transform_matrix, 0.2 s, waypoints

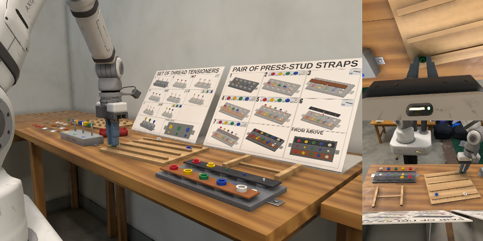R 456 399 33, 0 0 -100, 6 -100 0, 17. Camera 65 -409 212, 63 77 -13, 77 -64 -2
matrix: 0.998 0.056 0.000 0.456 0.056 -0.998 -0.001 0.399 0.000 0.001 -1.000 0.033; gripper: 0.017

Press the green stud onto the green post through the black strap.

matrix: 0.998 0.057 0.000 0.456 0.057 -0.998 -0.001 0.400 0.000 0.001 -1.000 0.033
